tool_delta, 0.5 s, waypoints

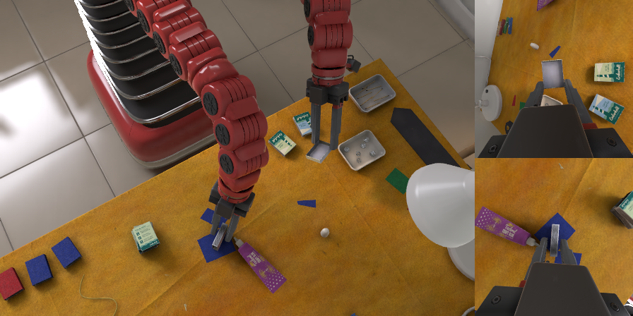R -16 1084 277, -18 91 -37, -90 0 43, 23. L 206 1020 466, 5 77 -64, -71 47 52, 37. Camera 1114, 1 92 38, 100 -2 0

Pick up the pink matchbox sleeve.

R500500500500500500488 L500500500500500500498
